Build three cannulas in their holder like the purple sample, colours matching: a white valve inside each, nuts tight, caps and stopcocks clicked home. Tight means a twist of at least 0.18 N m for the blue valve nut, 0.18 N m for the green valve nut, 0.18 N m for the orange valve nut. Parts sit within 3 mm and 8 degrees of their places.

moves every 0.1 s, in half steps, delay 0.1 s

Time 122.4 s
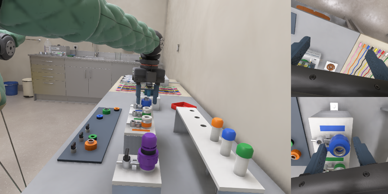C515 R503551410500600499597500523053e442485300 L423496543500600500487500599110e310443601

hold
R498484498500492500500
R498464498500478500500
R494452503502468500500
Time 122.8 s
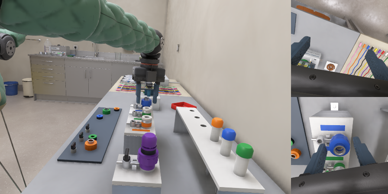C515 R503548411500600499596501529053e442484300 L423496543500600500487500599110e310443601

R487454509502464500500e503486512
R470470527500462500500
R452490546500462500500
R441512557500464500500
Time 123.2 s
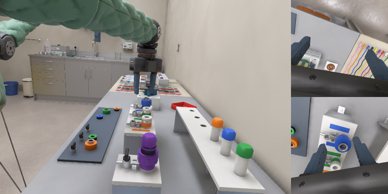C515 R498542416500600499584500554053e443482302 L423496543500600500487500599110e310443602

R435524564500464500500
R433532564500464500500e524514544
R433536564500462502500e524516544
R435536562500462502500e527520552
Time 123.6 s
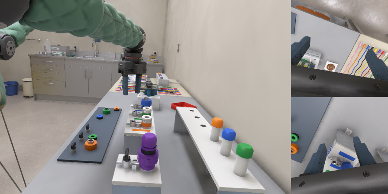C515 R485548430500600499567501574053e447483310 L423496543500600500487500599110e311443601

R433540564502464500500e527526554
R435542564502464500500e525524552
R435544562502464500500
R437542562500464500500
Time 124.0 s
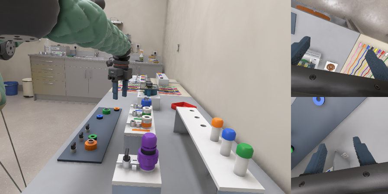C515 R472557443500600500545500589053e451487320 L423496543500600500487500599110e311443601

R435544562500462500500
R439544558500464502500
R443542555502464502500
R452534546502464500500
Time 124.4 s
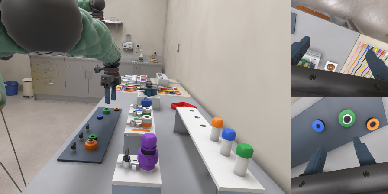C515 R459567456499600499520501598053e456493332 L423496543500600500487500599110e311443601

R463524533502462500500e512518541
R477514518500472500500
R489504507500486500500
hold
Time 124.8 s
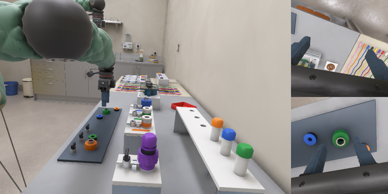C515 R454571462500600500500500600053e457495337 L423496543500600500487500599110e311442601

hold
hold
R506520497
R510542497
R508552497
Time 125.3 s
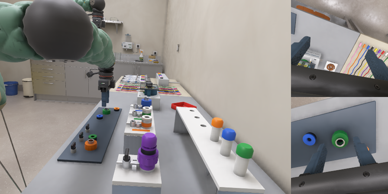C515 R455574462500600500500500600053e457497338 L423496543500600500487500599110e311442601

R502542498502500500500
R498524498
hold
hold
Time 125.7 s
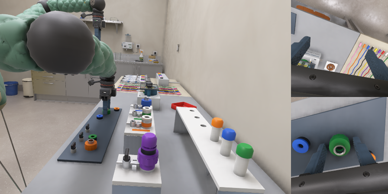C515 R455582462500600500500500600053e458501338 L423496543500600500487500599110e311442601

hold
R500498498500500500460
R500498498500500500460
R498498498500500500460
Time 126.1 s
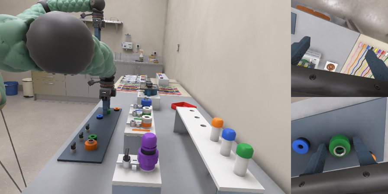C515 R455582462500600500500500600040e458501338 L423496543500600500487500599110e311442601

R498496498500500500490
R498494496500500500490
R501478484500500500490
R505460469
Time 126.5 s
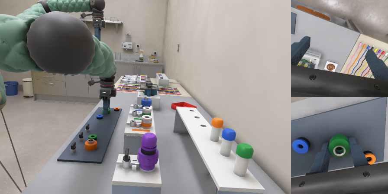C515 R455581461499600500500500600037e457500337 L423496543500600500487500599110e311442601

R515444446e486468453
R522438428e480466433
R531436417
R537438414
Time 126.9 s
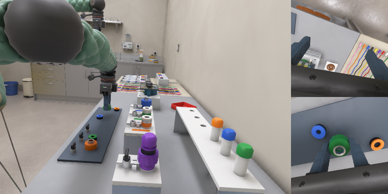C515 R458572452500600500500500600037e454495327 L423496543500600500487500599110e311443601

R541444414
R545446416
R547450416e471484438
R553450415e468484436
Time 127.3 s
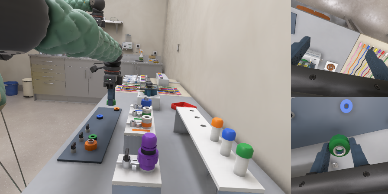C515 R468559432499600500500500600037e446489306 L423496543500600500487500599110e311443601

R555452417500500498500e471488448
R559456417e472492450
R563458416
R563462418
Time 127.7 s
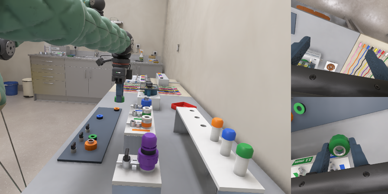C515 R479551417500600500500500600037e441487296 L423496543500600500487500599110e311443601

R567466420
R568470424
R570480426e488500483
R565492436
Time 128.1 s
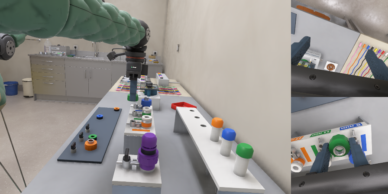C515 R495543399500600501500499600037e434487286 L423496543500600500487500599110e311443602

R548508454
R526520474
R509516489
hold
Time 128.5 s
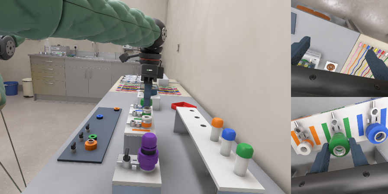C515 R504546391500600500500500600037e433489285 L423496543500600500487500599110e310443602

hold
hold
hold
R498500498
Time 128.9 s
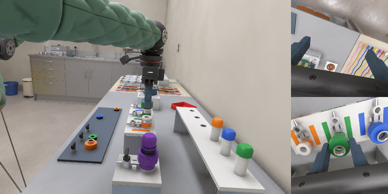C515 R504546390500600500500500600037e433489285 L423496543500600500487500599110e310443602

R498504498
R498506498
R498508498
R498508498
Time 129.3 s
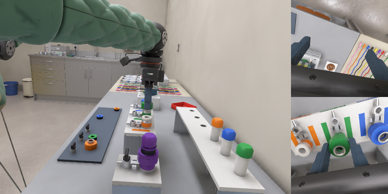C515 R504548391500600500500500600037e433489285 L423496543500600500487500599110e310443602

R498510496
R498510496
R498508498
R498498498
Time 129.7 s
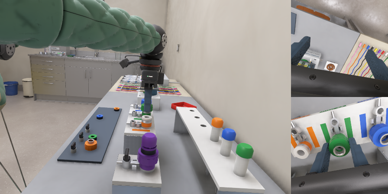C515 R504549391500600500500500600037e434490285 L423496543500600500487500599110e310443602

hold
hold
hold
hold
hold
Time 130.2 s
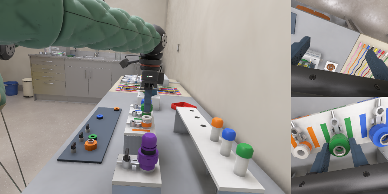C515 R504549391500600500500500600037e434490285 L423496543500600500487500599110e311443602

R498498496500542500500
R498498496500586500500
R498498498500606500500e507494511
R500498498500608500500
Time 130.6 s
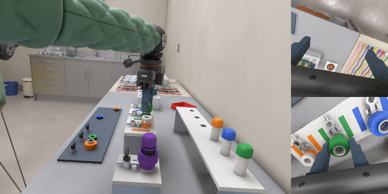C515 R504549390500600500547500588037e433489285 L423496543500600500487500599110e310443602

R500498498500606500500
R498498498500608500500e505490510
R498498500500606500500
R498498500500608498500
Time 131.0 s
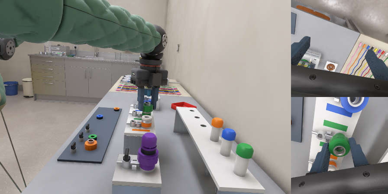C515 R504549390500600500595500531037e433487285 L423496543500600500487500599110e311443602

R498498498500608498500
R498498498502608500500e503492506
R498498498502608500500
R498498498500606500500
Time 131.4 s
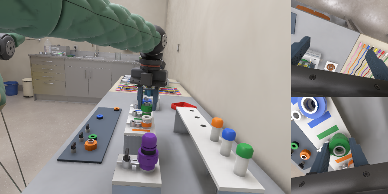C515 R504549390500600500593500464037e433485285 L423496543500600500487500599110e310443602

R498498498500606500500e507490513
R498498498500608500500
R498498498500606500500
R500498498500608500500
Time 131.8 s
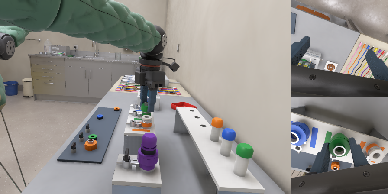C515 R504549391500600500542500409037e433483286 L423496543500600500487500599110e310443602

R500498498500606500500e505488512
R500498496500608498500
R500498496500606498500
R500498498500606500500
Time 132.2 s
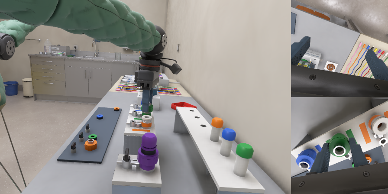C515 R504549391500600500467500406037e433480286 L423496543500600500487500599110e311443602

R500498498500608500500e505488512
R498498498500608500500
R498498498500608498500
R498498498500606500500e505486514
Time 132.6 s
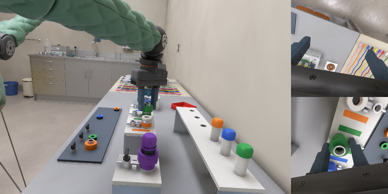C515 R504549390500600500407500464037e432477287 L423496543500600500487500599110e311443602

R498498498500608500500
R498498498500602500500
R498498498500564500500
R498498498500526500500
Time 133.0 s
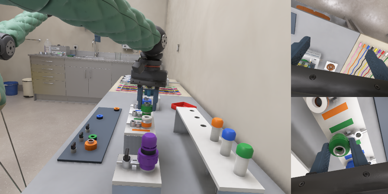C515 R504550390500600500404500527037e432474288 L423496543500600500487500599110e311443602

hold
hold
R498498498500500500510
hold
hold
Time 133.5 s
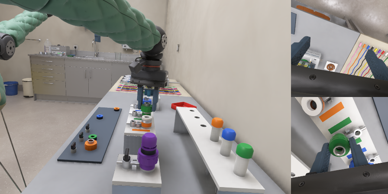C515 R504550391500600500405500531045e432474288 L423496543500600500487500599110e310443602

hold
R498496496500492500500
R498496496500456500500
R498498498500418500500e509512507
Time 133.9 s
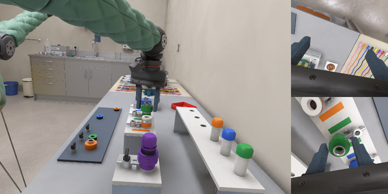C515 R504550391500600500404500529047e432474288 L423496543500600500487500599110e310443602

R498498498500396500500
R500498498500392500500
R498498498500390500500
R498498498502392500500e508516505
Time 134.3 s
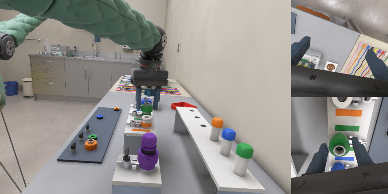C515 R504550390500600500411500454047e432478287 L423496543500600500487500599110e310443602

R498498498500392500500
R498496498500392500500
R498498498500392500500
R500498496500390500500e508518505
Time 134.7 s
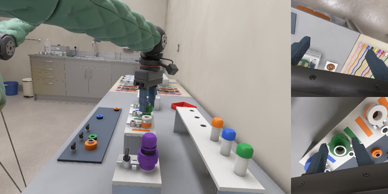C515 R503549391500600500469500405047e433481286 L423496543500600500487500599110e310443602

R498498496500392500500
R498496498500390500500
R498498498500390500500e506516503
R498496498502392500500
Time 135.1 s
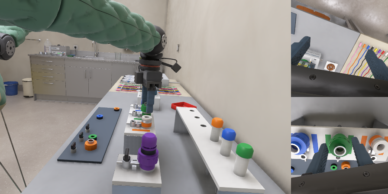C515 R504550391500600499536499407047e433483286 L423496543500600500487500599110e310443602

R498498498500394500500
R498498498500392500500e509514507
R498498498500388500500
R498496498500390500500
